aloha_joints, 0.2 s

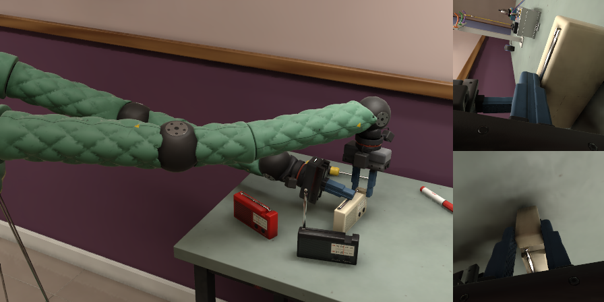R joints 84 22 -73 29 71 -97 147, 1081 -412 66, -8 -7 -99, 63 -78 0, 30. L joints 67 -13 -68 47 -164 16 -51, 1026 -446 82, 70 -69 -17, -12 12 -98, 0. Torso joints 622. Camera 377 -1641 886, 24 86 -45, 96 -27 -2
[1.162, -0.220, -1.188, 0.825, -2.856, 0.271, -0.890, 0.00, 1.465, 0.385, -1.274, 0.514, 1.235, -1.684, 2.568, 0.27, 0.622]

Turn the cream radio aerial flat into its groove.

[1.161, -0.220, -1.188, 0.824, -2.855, 0.271, -0.890, 0.00, 1.464, 0.384, -1.274, 0.511, 1.234, -1.682, 2.566, 0.18, 0.622]
